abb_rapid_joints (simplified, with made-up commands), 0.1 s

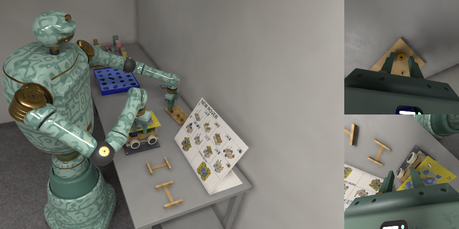R joints 61 10 -63 104 111 -139 57, 405 6 198, 3 10 -99, -97 26 0, 42. L joints 52 47 -52 54 92 -90 7, 513 476 30, 0 0 -100, 34 94 0, 38. Torso joints 367. Base. Camera 619 -930 1008, -5 80 -59, 99 11 6
T_ROB_R: MoveAbsJ [60.8,10.3,-62.6,104.0,111.4,-139.4,56.5], v10, fine, tool0;
T_ROB_R: g_MoveTo 42.2;
T_ROB_L: MoveAbsJ [52.2,46.5,-52.4,53.6,91.9,-90.3,7.5], v10, fine, tool0;
T_ROB_L: g_MoveTo 37.7;
Set_torso [366.9];
Set_base [0.0,0.0,0.0];

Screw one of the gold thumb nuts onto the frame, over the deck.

T_ROB_L: MoveAbsJ [51.7,46.0,-52.4,52.8,91.1,-89.0,6.7], v60, fine, tool0;
Set_base [0.0,0.1,0.0];
